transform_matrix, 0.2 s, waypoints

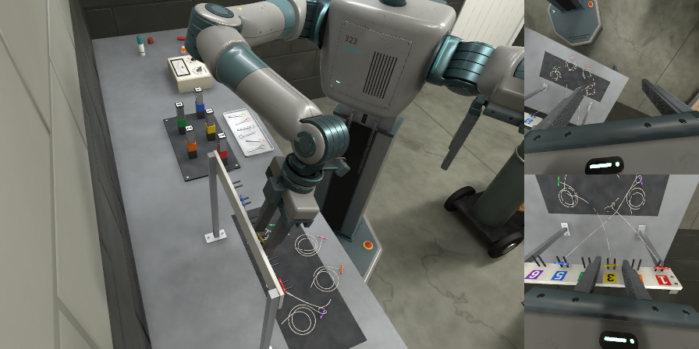R 681 33 307, 22 -20 -96, 67 74 0, 46. L 472 340 494, 0 0 -100, 0 100 0, 128. Camera 1043 224 921, -60 -34 -72, -54 84 5
right matrix: -0.710 0.669 0.220 0.681 0.638 0.744 -0.199 0.033 -0.296 -0.001 -0.955 0.307; gripper: 0.046
left matrix: -1.000 0.001 -0.002 0.472 0.001 1.000 -0.003 0.340 0.002 -0.003 -1.000 0.494; gripper: 0.128

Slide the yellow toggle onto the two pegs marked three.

right matrix: -0.710 0.668 0.222 0.680 0.638 0.744 -0.199 0.034 -0.298 0.001 -0.955 0.307
left matrix: -1.000 0.001 -0.001 0.472 0.001 1.000 -0.002 0.340 0.001 -0.002 -1.000 0.494
